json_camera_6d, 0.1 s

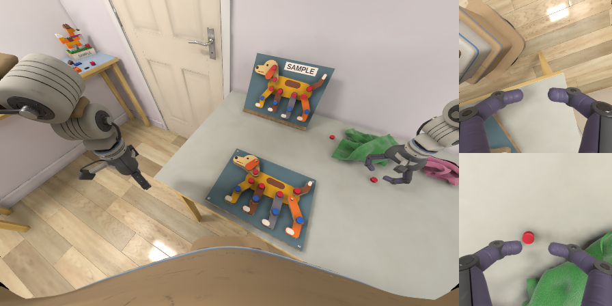R 555 81 576, -1 59 81, -63 -63 46, 33, tips 0 -25 130, 0 24 130. L -270 81 476, 0 59 81, -71 -57 42, 31, tips 0 24 130, 0 -23 131. Base. Head 0 53. Camera 554, 0 -59 -80
{"right": {"position": [0.555, 0.081, 0.576], "rotation": [-0.779, 0.501, -0.376, -0.626, -0.631, 0.458], "gripper": 0.033, "thumb": [0.000, -0.025, 0.130], "index": [0.000, 0.024, 0.130]}, "left": {"position": [-0.270, 0.081, 0.476], "rotation": [-0.702, 0.574, -0.422, -0.712, -0.566, 0.415], "gripper": 0.031, "thumb": [0.000, 0.024, 0.130], "index": [0.000, -0.023, 0.131]}, "base": [0.000, 0.000, 0.000], "head": [0.002, 0.931]}

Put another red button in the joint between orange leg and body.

{"right": {"position": [0.571, 0.088, 0.583], "rotation": [-0.779, 0.507, -0.369, -0.627, -0.628, 0.461], "gripper": 0.033, "thumb": [0.000, -0.025, 0.130], "index": [0.000, 0.025, 0.131]}, "left": {"position": [-0.270, 0.081, 0.476], "rotation": [-0.702, 0.574, -0.422, -0.712, -0.566, 0.415], "gripper": 0.031, "thumb": [0.000, 0.024, 0.130], "index": [0.000, -0.023, 0.131]}, "base": [0.000, 0.000, 0.000], "head": [0.004, 0.931]}
